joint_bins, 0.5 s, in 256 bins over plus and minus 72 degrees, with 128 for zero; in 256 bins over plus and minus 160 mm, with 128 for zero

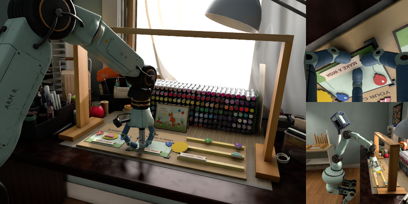R joints 19 12 98 5 56 -52, 469 -147 13, 0 0 -100, 86 51 0, 21, tips 0 -19 133, 13 8 130, -18 11 133. Torso joints 23. Base. Camera -275 -432 408, 91 30 -28, 32 -95 4

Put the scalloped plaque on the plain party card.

128 128 127 128 129 128 98 128 116 131 141 135 133 118 133 131 128 128 128 128
